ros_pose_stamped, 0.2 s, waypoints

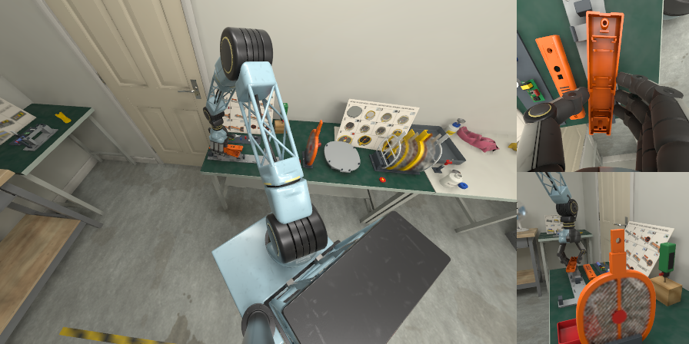R 755 -63 86, 0 0 -100, -58 82 0, 38, tips 0 -34 176, 30 28 177, 0 28 178, -30 28 178. Camera -1 164 912, 48 -32 -82, -55 -83 0
pose: {position: {x: 0.7547, y: -0.0630, z: 0.0865}, orientation: {x: -0.303, y: 0.953, z: 0.002, w: 0.001}}
gripper: {position: 0.0381}
thumb: {thumb_x: 0.0000, thumb_y: -0.0336, thumb_z: 0.1755}
index: {index_x: 0.0303, index_y: 0.0275, index_z: 0.1772}
middle: {middle_x: 0.0000, middle_y: 0.0278, middle_z: 0.1776}
ring: {ring_x: -0.0303, ring_y: 0.0283, ring_z: 0.1775}

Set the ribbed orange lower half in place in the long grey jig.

pose: {position: {x: 0.7535, y: -0.0659, z: 0.0849}, orientation: {x: -0.148, y: 0.989, z: 0.001, w: 0.002}}
gripper: {position: 0.0234}
thumb: {thumb_x: 0.0000, thumb_y: -0.0129, thumb_z: 0.1697}
index: {index_x: 0.0303, index_y: 0.0147, index_z: 0.1729}
middle: {middle_x: 0.0000, middle_y: 0.0167, middle_z: 0.1748}
ring: {ring_x: -0.0303, ring_y: 0.0182, ring_z: 0.1748}
